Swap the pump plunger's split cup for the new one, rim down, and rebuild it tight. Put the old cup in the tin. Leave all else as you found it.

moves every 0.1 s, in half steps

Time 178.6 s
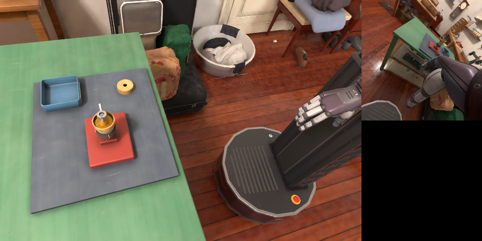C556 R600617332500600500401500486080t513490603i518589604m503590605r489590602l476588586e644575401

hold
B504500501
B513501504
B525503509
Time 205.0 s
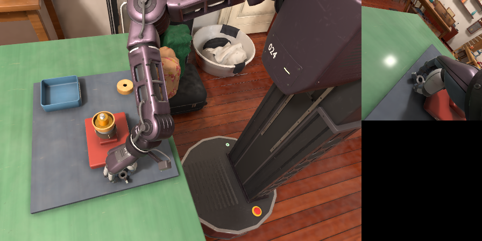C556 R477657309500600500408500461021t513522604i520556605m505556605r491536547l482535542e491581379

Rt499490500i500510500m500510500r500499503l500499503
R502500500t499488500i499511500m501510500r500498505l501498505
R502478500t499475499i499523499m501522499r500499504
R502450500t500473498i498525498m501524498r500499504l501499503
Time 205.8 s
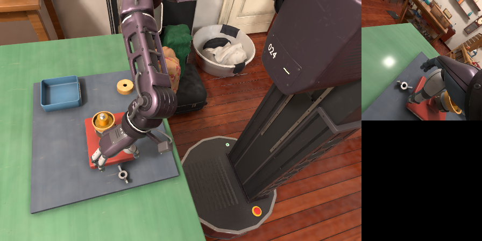C556 R476634311500600499407500463070t512498604i520581605m506580605r491534555l482532550e487567382

R480402542502518500500i500498500
R470424560502526500500e500404534
R460456579500532500500e503422544
R455482587500536500500e504454552
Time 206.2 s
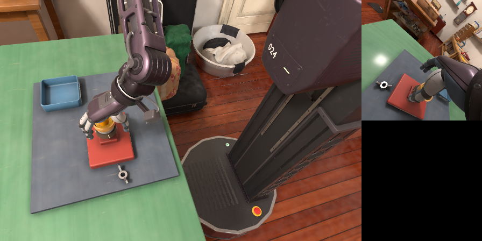C556 R471621322500600500403500478067t512499605i520579605m506579605r491534555l482532550e486549389

R459508583500534500500e502494552
R467526566502528500500
R480544540502518500500
R494556515t500504500i500495500m500495500
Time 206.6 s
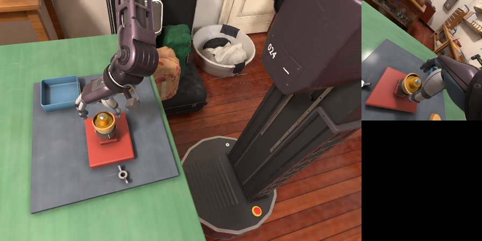C556 R463627336500600500400500498067t512500605i520579605m506579605r491534555l482532550e487550397

R500550502
R502534500i500495500m500495500
Rt500503500i500495500m500495500
R504504498t500503500i500495500m500495500
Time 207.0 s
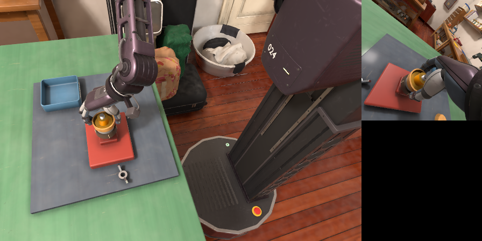C556 R463633337500600500400500498055t512504605i520572605m506572605r491534555l482532550e486556397

Rt500503500i500495500m500495500
Rt500503500i500499500m500495500
Rt501500500i500501500m500499500
Rt501504500i500497500m500498499
Rt501510500i500494500m500496499r500500498l500501498
Rt501514499i500492499m500493498l501500498
Ri499493500r500500497l501500498
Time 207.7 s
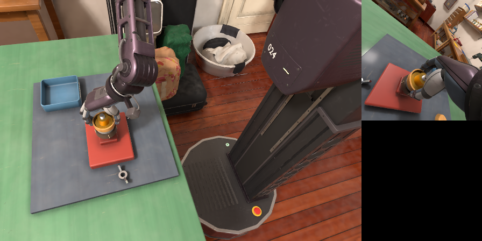C556 R463633337500600500400500498049t513507605i520569605m506569605r491534554l482533548e486556397

Rt500514499i499492500m500492499l501501498
Rr500500498l501500498
R502486500r500500498l500500498
R502466500r500500498l500500498e502470502
R502446498e503460508
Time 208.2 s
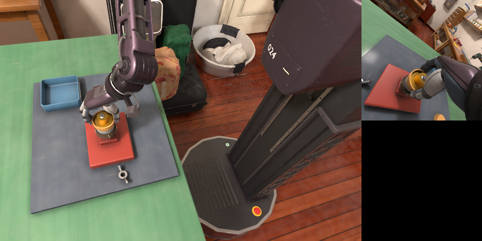C556 R463631337500600500400500498049t512507605i520569606m506569605r492534551l482533545e486554397

R504434498t501514499r500500498l500501498e505454508
R501438492e504462504
R497456476e502472486
R493476450r500501499l500501499e503472449
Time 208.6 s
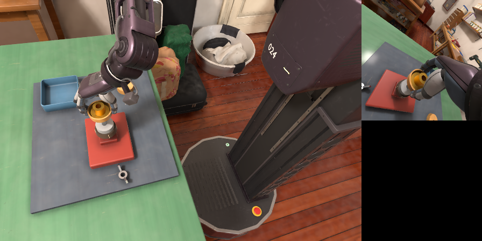C556 R463619335500600500400500498049t512507605i520569606m506568605r492534549l482534544e487546397

R488488423e503480419
R484500405e504504409
R483510399e506524409
R484532409r500501499e507548417
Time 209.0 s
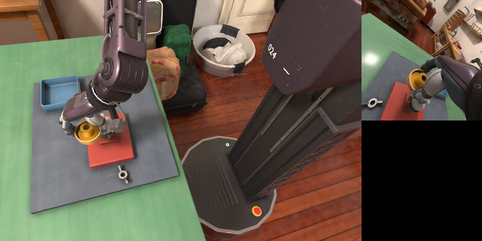C556 R460619320500600500400500498049t512507605i520569606m506568605r492534548l482535543e488546380

R486556423
R490580445
R494594462
R498602478
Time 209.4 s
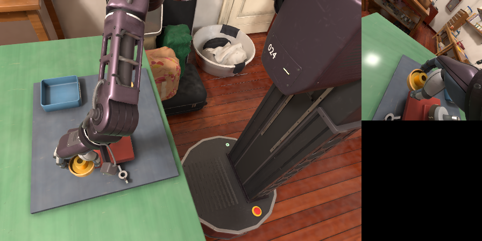C556 R457634305501600500400501498049t512507605i520569606m506568605r492535547l482535543e490560366

R499602490
R502590498e517582490
R502570500e516570496
R502548502
